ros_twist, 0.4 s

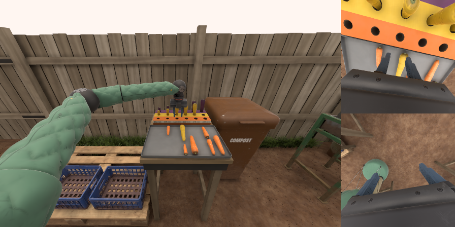R 426 -606 294, 0 0 -100, 0 -100 0, 110. L 869 118 109, 5 1 -100, 20 -98 0, 41. Base. Head 12 27. Camera 148 16 500, 87 19 -46, 21 -98 0

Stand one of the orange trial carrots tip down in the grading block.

right_twist: {linear: {x: 0.000, y: 0.000, z: 0.000}, angular: {x: 0.00, y: 0.00, z: 0.00}}
right_gripper: {position: 0.110}
left_twist: {linear: {x: -0.069, y: 0.115, z: -0.063}, angular: {x: -0.15, y: 0.67, z: 0.00}}
left_gripper: {position: 0.041}
cmd_vel: {linear: {x: 0.000, y: 0.000}, angular: {z: 0.000}}
head: {pan: 0.00, tilt: 0.00}
